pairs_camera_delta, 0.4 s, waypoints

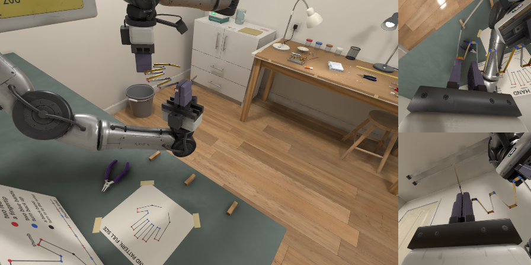R -36 -108 527, 9 -75 -65, -90 -35 28, 0. L -145 -178 584, -10 76 65, 21 65 -73, 18. Camera 632, 9 -76 -65

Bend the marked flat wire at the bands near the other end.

R: position x=+0 y=+0 z=+0 rotation rx=+0.0 ry=+0.1 rz=+0.0 grip=-1 | L: position x=+2 y=+7 z=-8 rotation rx=+0.1 ry=-0.6 rz=-0.5 grip=+1
